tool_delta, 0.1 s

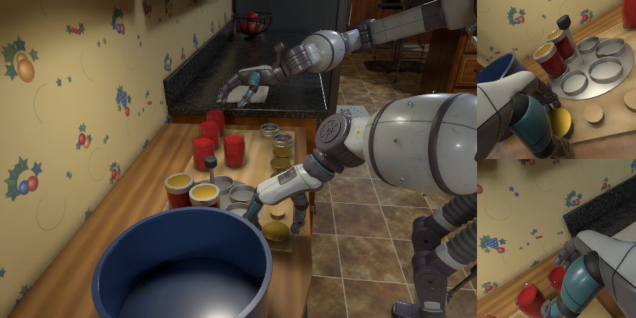R -36 403 1105, -61 58 -53, -66 0 75, 78, tips 21 9 153, 30 107 154, 6 107 154. L 66 517 586, -2 100 0, 100 2 9, 62, tips 22 -16 153, 33 -99 155, 9 -98 155. Base. Camera 551, -2 50 87, 100 4 0

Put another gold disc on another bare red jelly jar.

R500500500500500500499t500500500i500500500m500500500 L500500500500500500491t500495500i500503500m500503500 B500500500
